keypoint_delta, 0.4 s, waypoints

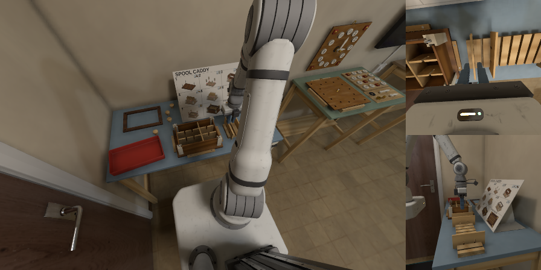R 153 633 528, 1 100 -1, 97 0 25, 17. Base. Camera 738, 0 83 56, 100 0 0

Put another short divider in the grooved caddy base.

R500550500
